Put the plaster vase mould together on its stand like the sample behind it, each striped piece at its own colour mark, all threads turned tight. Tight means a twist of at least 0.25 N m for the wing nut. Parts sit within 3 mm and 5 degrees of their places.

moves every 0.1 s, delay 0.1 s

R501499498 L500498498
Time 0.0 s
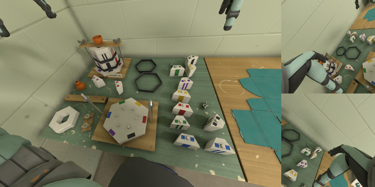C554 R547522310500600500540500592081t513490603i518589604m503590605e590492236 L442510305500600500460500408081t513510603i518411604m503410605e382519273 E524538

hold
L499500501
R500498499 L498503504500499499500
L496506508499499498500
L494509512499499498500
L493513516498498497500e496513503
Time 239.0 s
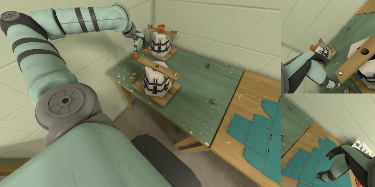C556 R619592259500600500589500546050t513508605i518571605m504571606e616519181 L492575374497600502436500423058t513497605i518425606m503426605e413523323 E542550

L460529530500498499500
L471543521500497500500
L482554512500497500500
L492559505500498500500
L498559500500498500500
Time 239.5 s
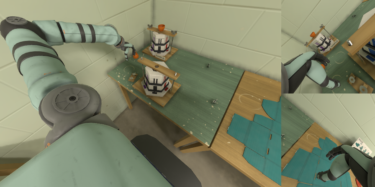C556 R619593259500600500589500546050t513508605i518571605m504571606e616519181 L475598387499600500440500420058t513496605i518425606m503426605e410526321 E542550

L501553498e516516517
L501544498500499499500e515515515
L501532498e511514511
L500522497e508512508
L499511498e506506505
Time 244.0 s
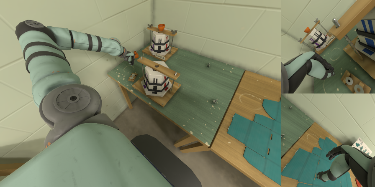C556 R619592259500600500589500546050t513508605i518571605m504571606e616519181 L476610387500600500439500420000t513468605i518457606m503458605e414529325 E542550

Lt501496499i500503499m500501500
hold
hold
Lt500497499m500501499
Lt500496499i500503499
hold
hold
hold
Li499503499
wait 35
Lt500497499
hold
hold
hold
hold
Lt501496499
hold
hold
Lt501497499
Li500502499
hold
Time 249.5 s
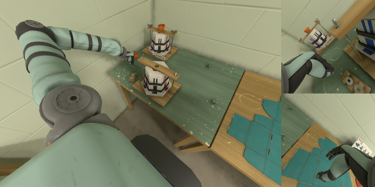C556 R619592259500600500589500546050t513508605i518571605m504571606e616519181 L476610387500600500439500420000t512466605i518458605m503459605e414529325 E542550

Lt500497499
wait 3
Lt501496498
hold
hold
Lt500498499i500501499
Lt508494498i502488503m500497502
Lt527484493i504461503m499478507
Lt537472482i506438491m499443502
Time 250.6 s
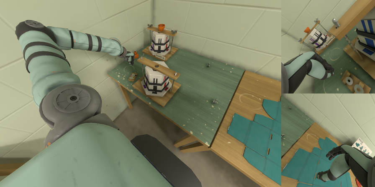C556 R619592259500600500589500546050t513508605i518571605m504571606e616519181 L476610387500600500439500420000t513467604i518458605m503459605e414529325 E542550

Lt531464471i503434475m500429487
Lt509461465i501457476m502440476
Lt499472474
Lt498484482m501489491
Lt500496495i497506505m500502502
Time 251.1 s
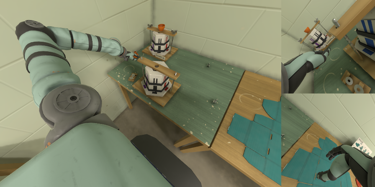C556 R619592259500600500589500546050t513508605i518571605m504571606e616519181 L476610387500600500439500420029t552424572i523384586m503381595e414529325 E542550

Lt499509506i492530520m499533516
Lt492523513i492557523m500572505
Lt482533509i496565513m501577474
Lt472538498i499549501m502550458
Li500524497
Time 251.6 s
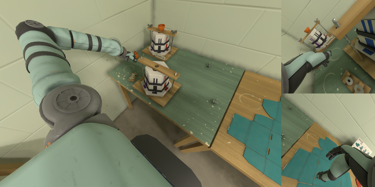C556 R619592259500600500589500546050t513508605i518571605m504571606e616519181 L476610387500600500439500420000t541434574i514434608m504446595e414529325 E542550

Lt488514495i500509498
Lt493507498m500501496
L500499499t497502498
L499506497t498501499
L498515495t499501499m500500499
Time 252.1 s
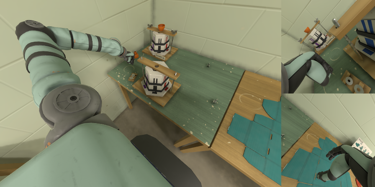C556 R619592259500600500589500546050t513508605i518571605m504571606e616519181 L476610387500600500439500420000t519462568i514459605m505463563e414529326 E542550

L496523494
L495529494
L495530493
L496528493
L497522494
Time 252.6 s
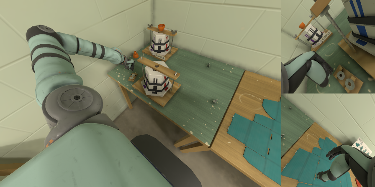C556 R619592259500600500589500546050t513508605i518571605m504571606e616519181 L474624384500600500439500421000t518463567i514459605m505463562e416534328 E542550

L498515495
L498508497
L500505499
L500503499
L500502499
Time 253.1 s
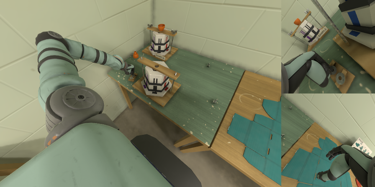C556 R619592259500600500589500546050t513508605i518571605m504571606e616519181 L473633383500600500439500420000t518463567i514459605m505463562e417539330 E542550

hold
hold
L499499497
L499499496
L499498496
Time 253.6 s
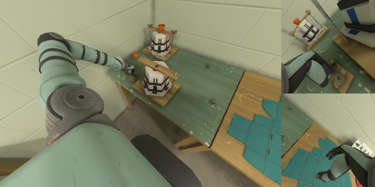C556 R619592259500600500589500546050t513508605i518571605m504571606e616519181 L472634382500600500439500420000t518463567i514459605m505463562e417540330 E542550

L499499496
L499500496
L499500496
L499500497i500501500
L500500498
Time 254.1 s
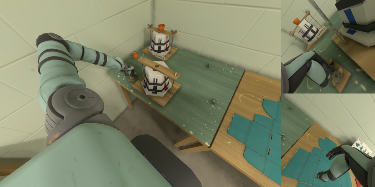C556 R619592259500600500589500546050t513508605i518571605m504571606e616519181 L472634381500600500439500420000t518463567i514459605m505463562e416540329 E542550

hold
hold
L500496499
L500492499i500499500
L500487499
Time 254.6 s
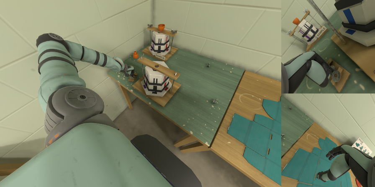C556 R619592259500600500589500546050t513508605i518571605m504571606e616519181 L472634381500600500439500420000t518463567i515461604m505463562e416540329 E542550

L499484497
L498481493
L497480489i500499500
L497485488
L498491490i500499500
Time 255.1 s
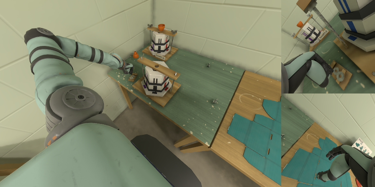C556 R619592259500600500589500546050t513508605i518571605m504571606e616519181 L471626379500600501439500420000t518463567i515462604m505463562e413534326 E542550

L499495493i500499500
L499497496
Li500499500
hold
Li500499500
hold
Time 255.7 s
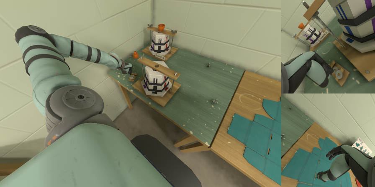C556 R619592259500600500589500546050t513508605i518571605m504571606e616519181 L470624376500600500439500420000t518463567i515463603m505463562e411532324 E542550

hold
Li499500500
L500497499
Li500499501
Li500498501
Li500497501
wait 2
Lt499500505i499493502m500500503
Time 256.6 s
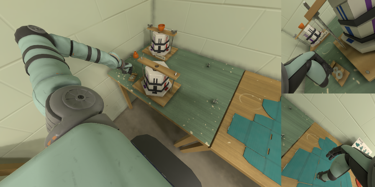C556 R619592259500600500589500546050t513508605i518571605m504571606e616519181 L471624376500600500439500420000t518463567i515461604m505463562e411532324 E542550

Lt498505522i499480504m500500515
Lt496525536i499463503m498479536
Lt496544529i502459498m498458537
Li504471497m499451524
Lt499525501m500466507
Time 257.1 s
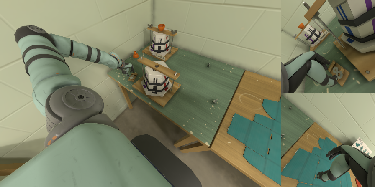C556 R619592259500600500589500546050t513508605i518571605m504571606e616519181 L471624376500600500439500420051t514493605i515424607m503436603e411532324 E542550

Lt500511498i502491497m501484500
Lm500494500
hold
Lm500499500
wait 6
L500507498t499492501i500501500m500503500
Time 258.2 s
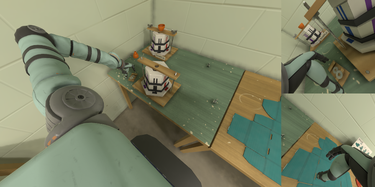C556 R619592259500600500589500546050t513508605i518571605m504571606e616519181 L471624376500600500439500420081t513510603i518414605m503411605e411532324 E542550

L500516498500499500500t499487501i500506500m500508500
L500516499500498500500t500484501i500509500m500512500
L500512499t500486500i500507499m500512500
L500506498500499500500t500487500i500508499m500512500
L500501498t500493500i500510500m500512500
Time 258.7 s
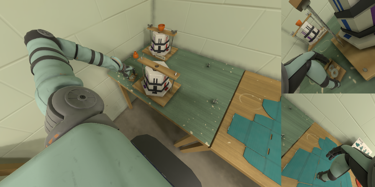C556 R619592259500600500589500546050t513508605i518571605m504571606e616519181 L471631376500600500441500419058t513494604i517424606m503422605e413536326 E542550

L500499499t500494500i500511500m500512500
Lt500496500i500501500m500499500
Lt500492500i500501500m500499500
Lt500502500i500501500m500501500
Lt500499500i500505500m500504500
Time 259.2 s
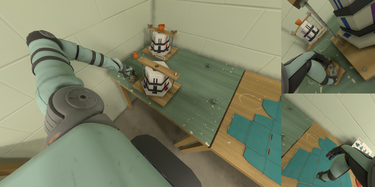C556 R619592259500600500589500546050t513508605i518571605m504571606e616519181 L471631376500600500441500419038t513483604i517433606m503432605e413536327 E542550

Lt500502500i500502500m500502500
Lt500499500i500501500
Lt500495499i500503499m500502499
Lt500501500i500502500m500502500
Lt500501500m500502500
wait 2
L500502498
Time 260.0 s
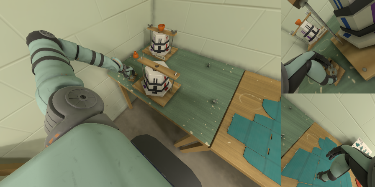C556 R619592259500600500589500546050t513508605i518571605m504571606e616519181 L471631376500600500441500419033t512483604i517438606m504437605e413536327 E542550

L500504498
L500504499
L499504499
hold
L500499499
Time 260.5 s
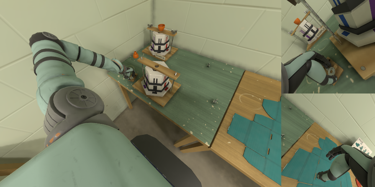C556 R619592259500600500589500546050t513508605i518571605m504571606e616519181 L470634376500600500441500419033t512483604i517438606m504437605e413538327 E542550

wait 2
Lt500498500i500504500m500502500
L500497499t500496500i500506500m500505500
L500498499t500496500i500506500
Lt500496500i500506500m500505500
Lt500496500i500506500m500505500
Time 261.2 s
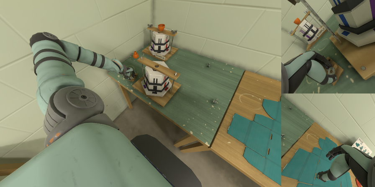C556 R619592259500600500589500546050t513508605i518571605m504571606e616519181 L471634376500600500441500419025t513480604i517443606m504441605e414538327 E542550

Lt500499500m500505500
Lt500501500i500501499m500505500
Lm500505500
Lm500505500
Lt501495499i500504499m500500499
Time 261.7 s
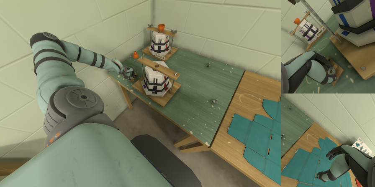C556 R619592259500600500589500546050t513508605i518571605m504571606e616519181 L471634376500600500441500419021t512481605i517446605m504448605e414538327 E542550

Lt501493499m500499499
hold
Lt500495499
L499496499m500501500
L499485499500501500500i500504499
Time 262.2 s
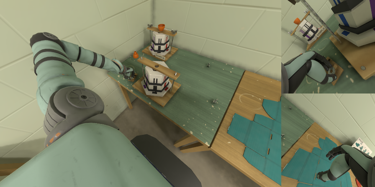C556 R619592259500600500589500546050t513508605i518571605m504571606e616519181 L471634376500600500441500419020t513479604i518447605m503447605e414538327 E542550

L500471498500502500500
L500454498500505500500
L500443499500508500500
L500438499500511500500t500494499i500505499
L501436498500512499500m500502499
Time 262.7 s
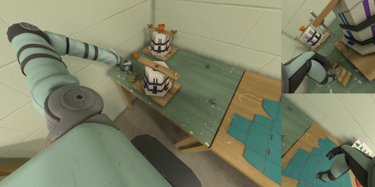C556 R619592259500600500589500546050t513508605i518571605m504571606e616519181 L470616376499600500436500423020t512480604i518447605m503448605e409528321 E542550

L503436496500513499500t501493499
L509438494499515500500
L521446487499516500500t501496499i500503499m500501500
L534456479500515500500t500501501i500499501m500500501
L533474479500512500500t500499501i500501501m500503501
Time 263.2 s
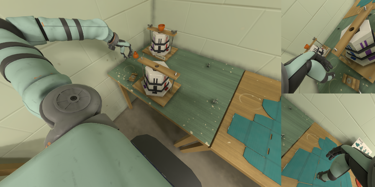C556 R619592259500600500589500546050t513508605i518571605m504571606e616519181 L475583373500600500418500443009t513473603i518452604m503450604e404521312 E542550

L518490488i500502501m500504501
Lt500496500i500504500m500505500
Lt500496500i500505500m500506500
L499498499t500496500i500505500m500505500
Lt500496500
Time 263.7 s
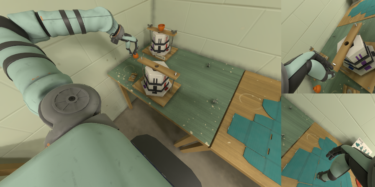C556 R619592259500600500589500546050t513508605i518571605m504571606e616519181 L484577367500600500412500452003t513470604i518455605m503455606e405521314 E542550

Lt500496500
Lt500496500
Lt500496500
Lt500496499i499504499m500502499
hold
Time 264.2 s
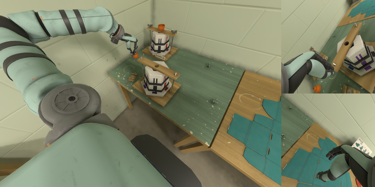C556 R619592259500600500589500546050t513508605i518571605m504571606e616519181 L484577368500600500412500452000t513466605i518457606m503458606e405521314 E542550

Lm500501499
Lt501496499
Li500503499
L494503499500497500500t500499499i501500500m500497500
L484509499500491500500t500510500i501488501m500488501
L473517500500482500500t500521500i501479501m500479501
L464525501500473500500t500522500i499479500m500478500
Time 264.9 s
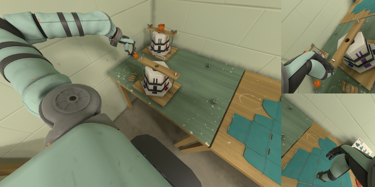C556 R619592259500600500589500546050t513508605i518571605m504571606e616519181 L479580368500600500418500443006t513470604i518452606m503452605e403520312 E542550

L464529500500468500500i499484499m500484500
L469532500500467500500
L476536500500466501500m500497500
L483539500500465501500
L489541501501465500500
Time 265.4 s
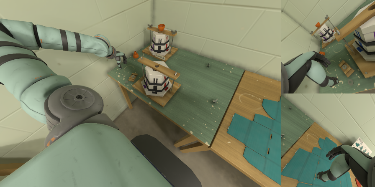C556 R619592259500600500589500546050t513508605i518571605m504571606e616519181 L463599369500600499466499406044t512489604i518432606m503432606e402518308 E542550

L493543500502466500500
L496543500501470501500
L499541500501475501500
L500534499501482501500
L500524499500491500500
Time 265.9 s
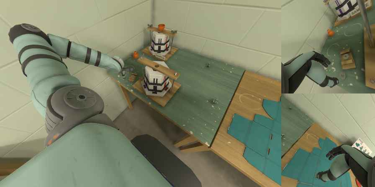C556 R619592259500600500589500546050t513508605i518571605m504571606e616519181 L460623369500600500521500402045t512490604i518432606m503432605e410530323 E542550

L500513498500497500500
hold
L500499499
hold
hold
Lt500501500i500498500m500501499
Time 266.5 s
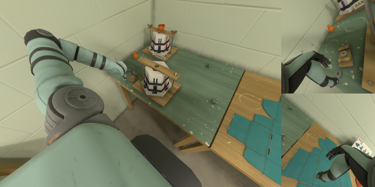C556 R619592259500600500589500546050t513508605i518571605m504571606e616519181 L460628369500600500526500403045t512490604i518432606m503432605e413535326 E542550

Lt500506501i499493501m500512494
Lt500513501i497486500m501525482
Lt501517499i496483498m502528467
Lt500515498i496487497m501518465
Lt500509498i498493498
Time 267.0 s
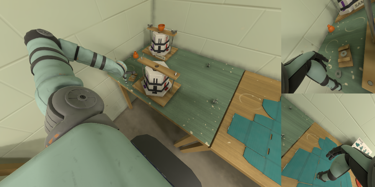C556 R619592259500600500589500546050t513508605i518571605m504571606e616519181 L460628369500600500526500403053t513504605i514416605m504461579e413535326 E542550

Lt500504499m500501491
Lm500500497
hold
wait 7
L499506499t500499500i500505501
L499514499t500493501i500512497e508507507
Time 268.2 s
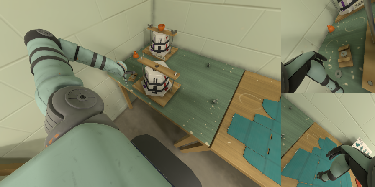C556 R619592259500600500589500546050t513508605i518571605m504571606e616519181 L460629369500600500526500403060t513510603i513411604m505463563e413535326 E542550

L499514499t500490499i499517489e508507507
L499510499t500488494i500513487
L499506498t500487487i500504493
L499501499t500490488i500502496
Lt500497499i500503498
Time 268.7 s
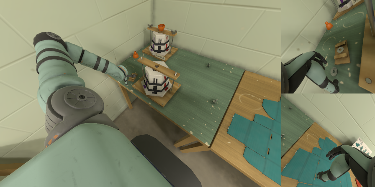C556 R619592259500600500589500546050t513508605i518571605m504571606e616519181 L459635369500600500526500403034t513493596i513430593m505463563e415538329 E542550

Lt499504503i500501499
Lt500500498i500501500
L500499499t500495496i500503500m500500499
Lt500500498i500499500m501500500
Lt500500499i500499500
Lt500499498
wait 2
L500503499
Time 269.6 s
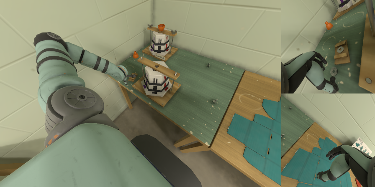C556 R619592259500600500589500546050t513508605i518571605m504571606e616519181 L459635369500600500526500403029t513489591i513432591m506463562e415539329 E542550

L500507499
L500509499
L500508499
hold
L500500499
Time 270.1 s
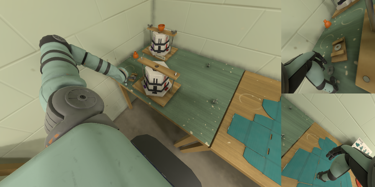C556 R619592259500600500589500546050t513508605i518571605m504571606e616519181 L459640369500600500526500403029t513489591i513432591m506463562e417541330 E542550

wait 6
L499499499
hold
hold
hold
Lt500495500i500505500
hold
Li501505500
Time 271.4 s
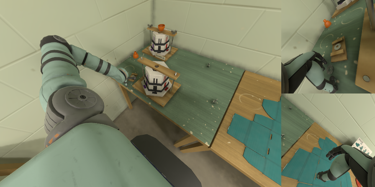C556 R619592259500600500589500546050t513508605i518571605m504571606e616519181 L459640369500600500526500403025t513487591i513435591m506463562e417542330 E542550

Lt501498500i501505500
Lt501498500i501505500
Li500505500
Lt500498500i500505500
Lt500496500i500505500
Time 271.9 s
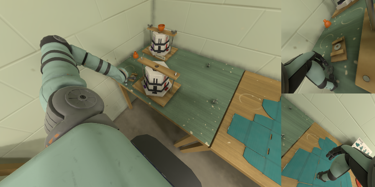C556 R619592259500600500589500546050t513508605i518571605m504571606e616519181 L459640369500600500526500403017t514483591i514442591m506463562e417542330 E542550

Li500505500
Lt501496500i501505500
Lt501496500i501505500
Lt500499499i500502499
Lt500497498i501503498m500500497
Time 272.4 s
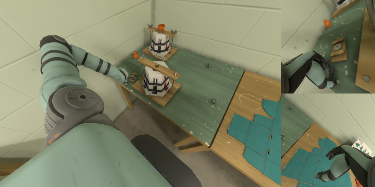C556 R619592259500600500589500546050t513508605i518571605m504571606e616519181 L459640369500600500526500403012t514480591i515447592m506463562e417542330 E542550

hold
L500499499t500495498i501505498
Lm500500497
hold
hold
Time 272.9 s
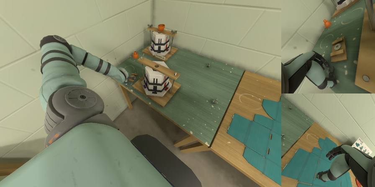C556 R619592259500600500589500546050t513508605i518571605m504571606e616519181 L459640369500600500526500403011t515479591i515446592m506463558e417542330 E542550

Li501506498m500500497
hold
hold
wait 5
L500498499t499495497i501508496m500499499
L500495499t499494497i501509496
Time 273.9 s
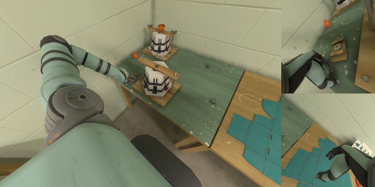C556 R619592259500600500589500546050t513508605i518571605m504571606e616519181 L459640369500600500526500403011t515478591i515446592m506463555e417542330 E542550

L500492499m500499498
L500490499
L499489499
L499489499
L500490499
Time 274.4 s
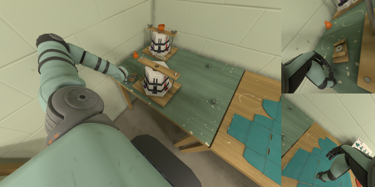C556 R619592259500600500589500546050t513508605i518571605m504571606e616519181 L459637369500600500526500403012t515478591i514446592m506462553e416539329 E542550

L500491499
L500492499
L500494499
hold
hold
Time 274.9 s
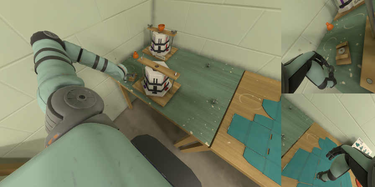C556 R619592259500600500589500546050t513508605i518571605m504571606e616519181 L459633369500600500526500403012t515478591i514446592m506462553e414537328 E542550

hold
L500485499500503500500
L500470499500508500500
L500454499499514500500
L500442499499520499500
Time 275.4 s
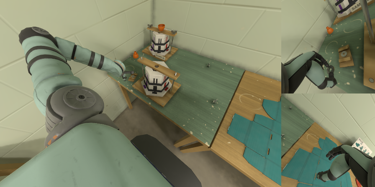C556 R619592259500600500589500546050t513508605i518571605m504571606e616519181 L459624369500600499517500401012t515478591i514446592m506462553e412533325 E542550

L501436499499525499500
L505435499498527499500
L517438502498528500500
L531445505498529499500
L546463507498528499500
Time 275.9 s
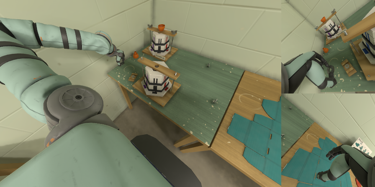C556 R619592259500600500589500546050t513508605i518571605m504571606e616519182 L465591370500600497469497405012t515478591i514446592m506462553e402518309 E542550

L555479509498526500500
L553490508499521500500
L545497506499515499500
L531502503500508499500
L518504501501504500500
